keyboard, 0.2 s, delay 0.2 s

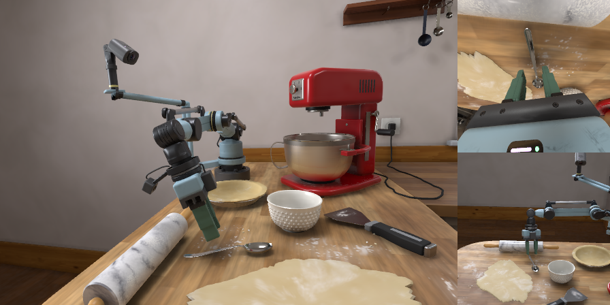R -48 240 488, 34 94 -4, -2 5 100, 35. Camera 299, -1 16 99, 100 5 0

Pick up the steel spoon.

> f18 x14
